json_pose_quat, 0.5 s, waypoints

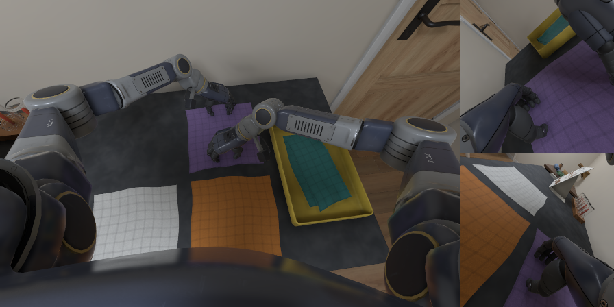R 383 49 15, 0 0 -100, -23 97 0, 47, tips 15 16 124, 21 77 125, 4 78 125, -13 76 122, -28 78 109. L 568 93 15, 1 -1 -100, -24 97 -1, 46, tips 15 -18 124, 21 -78 125, 4 -79 125, -13 -76 121, -27 -78 109. Base. Head 6 64. Camera 94 6 652, 43 4 -90, 10 -99 0
{"right": {"position": [0.383, 0.049, 0.015], "rotation": [0.002, -0.118, 0.993, 0.002], "gripper": 0.047, "thumb": [0.015, 0.016, 0.124], "index": [0.021, 0.077, 0.125], "middle": [0.004, 0.078, 0.125], "ring": [-0.013, 0.076, 0.122], "little": [-0.028, 0.078, 0.109]}, "left": {"position": [0.568, 0.093, 0.015], "rotation": [0.002, -0.119, 0.993, -0.004], "gripper": 0.046, "thumb": [0.015, -0.018, 0.124], "index": [0.021, -0.078, 0.125], "middle": [0.004, -0.079, 0.125], "ring": [-0.013, -0.076, 0.121], "little": [-0.027, -0.078, 0.109]}, "base": [0.000, 0.000, 0.000], "head": [0.101, 1.120]}

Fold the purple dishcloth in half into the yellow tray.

{"right": {"position": [0.383, 0.049, 0.012], "rotation": [0.001, -0.118, 0.993, 0.004], "gripper": 0.026, "thumb": [0.015, 0.028, 0.123], "index": [0.021, 0.069, 0.124], "middle": [0.004, 0.072, 0.124], "ring": [-0.013, 0.068, 0.122], "little": [-0.027, 0.069, 0.109]}, "left": {"position": [0.567, 0.093, 0.012], "rotation": [0.001, -0.118, 0.993, -0.004], "gripper": 0.049, "thumb": [0.015, -0.015, 0.124], "index": [0.021, -0.079, 0.125], "middle": [0.004, -0.078, 0.125], "ring": [-0.013, -0.079, 0.121], "little": [-0.027, -0.081, 0.109]}, "head": [0.101, 1.119]}
